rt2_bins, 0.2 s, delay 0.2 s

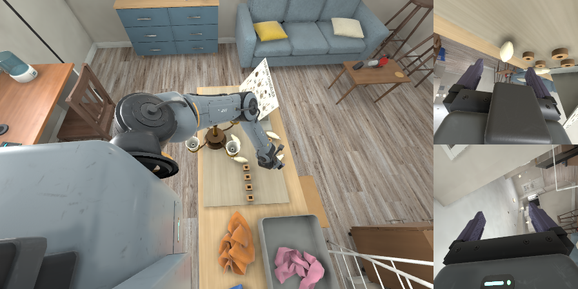R 579 -396 1560, 98 -5 18, 18 24 -95, 94. L 555 389 890, 57 31 -76, -48 88 0, 94. Base. Head 85 63. Camera 166 62 1802, 4 44 -89, 100 -9 0

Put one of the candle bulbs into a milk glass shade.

0 128 128 128 128 128 128 0 134 131 113 128 128 128 28 128 128 128 128 128
